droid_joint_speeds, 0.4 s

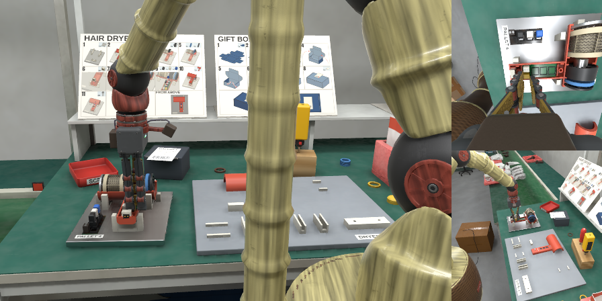R joints -52 24 30 81 1 44 -48, 413 492 80, 0 0 -100, 99 17 0, 13. Torso joints 316. Base. Camera -377 196 475, 94 11 -32, 12 -99 1

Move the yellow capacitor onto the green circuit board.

[0.00, 0.00, 0.00, 0.00, 0.01, 0.01, -0.01, 0.79, 0.000, 0.000, 0.000, 0.000]
